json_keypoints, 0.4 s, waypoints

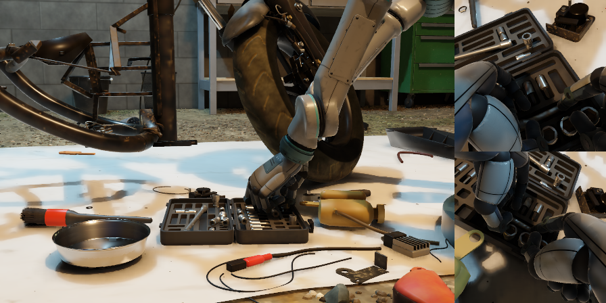R 540 78 31, -34 8 -94, 81 54 -24, 0, tips 32 78 94, 29 111 115, 5 29 74, -8 26 69, -19 28 64. L 561 157 22, 2 -41 -91, -81 -55 23, 2, tips 18 -33 104, 18 -63 104, 6 -36 87, -9 -31 78, -18 -33 71. Camera 127 1023 294, 52 -84 -16, -85 -53 0
{"right": {"points": [580.4, 68.3, 143.6, 531.9, 72.5, 33.5, 548.0, 83.2, 28.6], "thumb": [32.3, 78.4, 94.4], "index": [28.7, 111.1, 115.5], "middle": [5.4, 28.6, 74.0], "ring": [-8.0, 26.0, 68.8], "little": [-19.0, 28.3, 64.1]}, "left": {"points": [557.9, 206.7, 131.2, 551.7, 151.0, 24.5, 569.4, 162.9, 19.5], "thumb": [17.6, -32.6, 104.0], "index": [18.4, -62.9, 104.4], "middle": [6.5, -36.3, 86.7], "ring": [-8.6, -31.4, 78.5], "little": [-18.5, -32.6, 70.7]}}

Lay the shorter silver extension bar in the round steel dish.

{"right": {"points": [579.8, 69.1, 139.1, 529.7, 70.8, 29.6, 545.7, 81.5, 24.3], "thumb": [32.5, 78.3, 95.3], "index": [26.4, 110.3, 116.1], "middle": [5.3, 28.5, 74.4], "ring": [-8.4, 25.7, 69.1], "little": [-18.4, 28.3, 64.2]}, "left": {"points": [558.8, 203.8, 123.7, 552.6, 149.2, 16.4, 570.6, 161.2, 11.6], "thumb": [17.5, -32.4, 104.1], "index": [18.0, -63.5, 104.0], "middle": [6.6, -36.2, 86.6], "ring": [-8.8, -30.7, 77.1], "little": [-18.0, -32.9, 71.2]}}
